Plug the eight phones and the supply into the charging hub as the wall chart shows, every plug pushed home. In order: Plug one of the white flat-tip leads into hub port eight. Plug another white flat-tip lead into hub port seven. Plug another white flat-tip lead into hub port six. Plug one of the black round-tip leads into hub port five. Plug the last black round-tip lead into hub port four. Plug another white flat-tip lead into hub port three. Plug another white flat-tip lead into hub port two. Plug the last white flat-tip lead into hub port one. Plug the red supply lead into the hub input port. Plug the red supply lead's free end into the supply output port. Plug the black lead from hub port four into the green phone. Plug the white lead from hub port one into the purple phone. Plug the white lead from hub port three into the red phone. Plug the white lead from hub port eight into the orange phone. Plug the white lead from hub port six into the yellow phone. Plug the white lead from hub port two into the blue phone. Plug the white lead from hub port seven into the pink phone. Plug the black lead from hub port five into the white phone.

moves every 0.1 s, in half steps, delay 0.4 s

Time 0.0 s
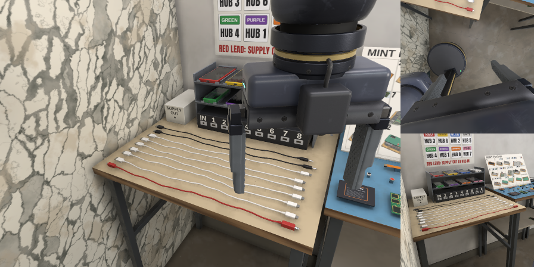C529 R523551307500600500600500499110e450458282

hold
B504497499
B513491497
B525483495
B536475492
B543469490
B546467490
B547467490
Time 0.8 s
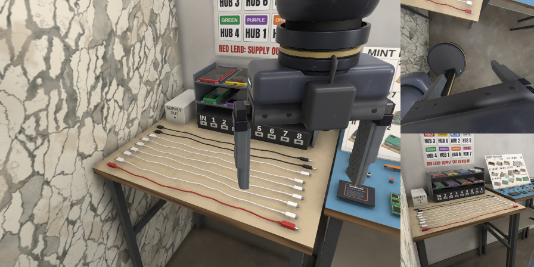C529 R525551310501600501600499498110e452458284

B542471490
B534476492
B523483495
R497498496 B511492498
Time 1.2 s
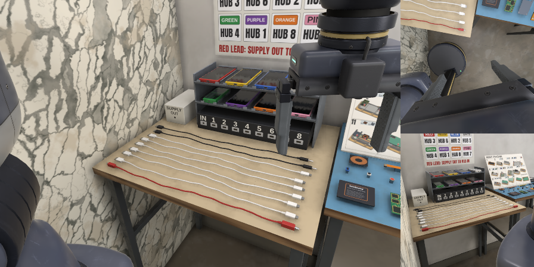C529 R541551326501600500600500495110e465458301

hold
hold
hold
hold
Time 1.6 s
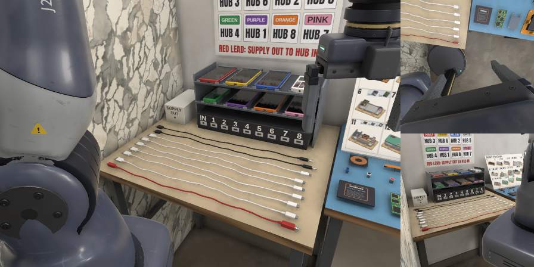C529 R552551337500600500600500493110e477458315

R482508513502496501460
R462516530502490501460
R445524546504484502460
R432532557505482503460
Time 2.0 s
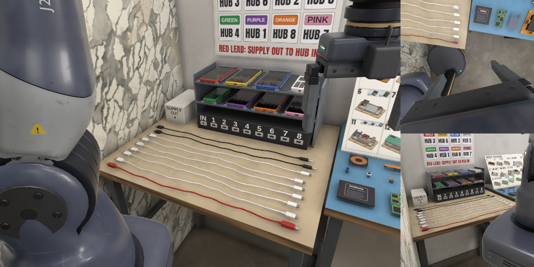C529 R552551337500600500600500493110e478458315

R426536560505480503460
R422536563505480503460
R422536563505480503460
R422536563507480504468
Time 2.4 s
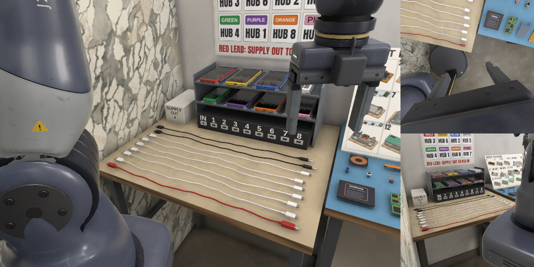C529 R541556346499600503600501504078e473457316

R425536562507480504500
R424536564507478504500
R424536564506478505500
R423536561506478505500
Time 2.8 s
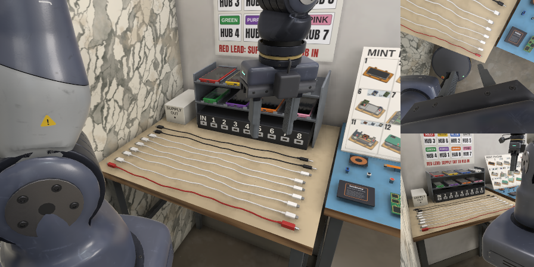C529 R526564357497600505599502517046e470456318

R425536562507480504500
R422536563507480504500
R421538565507478504500
R425536562507478504500
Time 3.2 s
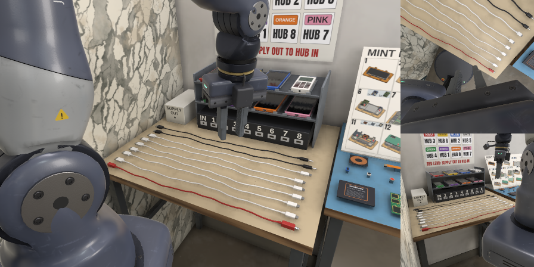C529 R507573373492599509594504535028e468457324

R424538564507478504500
R423538566507478504500
R424536564506478505500
R425534562506478505500
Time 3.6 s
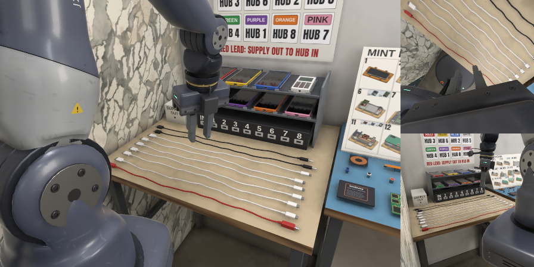C529 R492580385489599511588504548028e468458330

R424536564507478504500
R424538564507478504500
R425536562507478504500
R425536562507478504500
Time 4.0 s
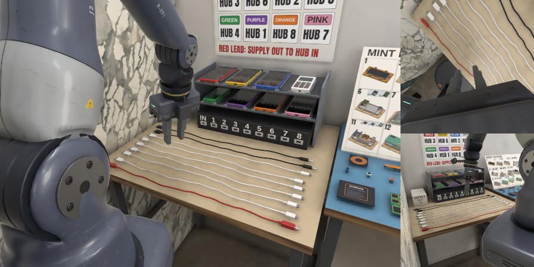C529 R475588398484598513579504562028e467462342

R424536564507478504500
R424536564506478505500
R425538562506478505500
R431538554507480504500
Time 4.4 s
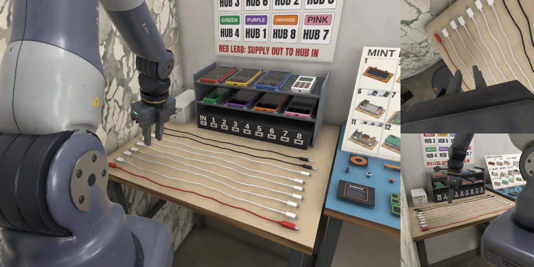C529 R456597413480597514566503575028e461470359

R446536542505484503500
R463532528504490502500
R481522515504496502500
R491510504
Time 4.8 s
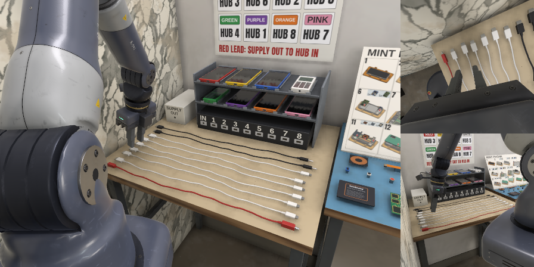C529 R441605425475596514554502584028e456477369

R497502501
hold
R500500500
hold
